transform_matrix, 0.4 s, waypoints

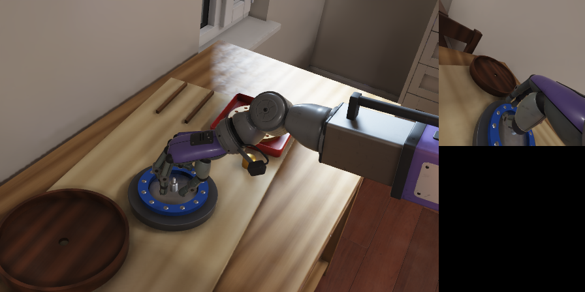R 741 -130 871, 24 7 -97, 94 25 25, 20, tips 15 30 121, 24 65 123, 6 64 123, -9 31 78, -18 32 70. Base. Camera 572 487 1484, 12 -77 -62, -97 -23 10
matrix: -0.258 0.935 0.242 0.741 0.966 0.250 0.065 -0.130 0.001 0.250 -0.968 0.871; gripper: 0.020; thumb: 0.015 0.030 0.121; index: 0.024 0.065 0.123; middle: 0.006 0.064 0.123; ring: -0.009 0.031 0.078; little: -0.018 0.032 0.070
base: 0.000 0.000 0.000

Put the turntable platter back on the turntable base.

matrix: -0.259 0.886 0.385 0.792 0.966 0.237 0.103 -0.046 0.000 0.399 -0.917 0.864; gripper: 0.021; thumb: 0.015 0.030 0.122; index: 0.024 0.066 0.123; middle: 0.006 0.066 0.123; ring: -0.009 0.032 0.078; little: -0.017 0.032 0.071
